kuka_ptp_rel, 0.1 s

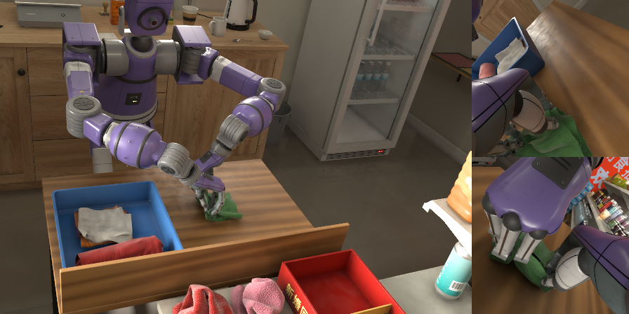R joints 113 11 -89 61 113 -50 -54, 599 105 42, 9 13 -99, 1 99 13, 0, tips 15 36 125, 19 51 126, 4 50 126, -13 47 122. L joints 111 47 -84 101 97 -61 -44, 513 109 42, 12 12 -98, 1 99 12, 0, tips 14 -37 125, 19 -51 126, 5 -50 126, -13 -49 122. Torso joints 340. Base. Camera 1634 -404 927, -75 41 -52, 39 91 16

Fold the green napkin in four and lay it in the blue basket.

R: PTP_REL {A1 -0.61, A2 0.21, A3 0.28, A4 -0.24, A5 0.12, A6 0.05, A7 -0.70}
L: PTP_REL {A1 -0.33, A2 -0.50, A3 -0.20, A4 -0.35, A5 -0.29, A6 0.16, A7 0.04}
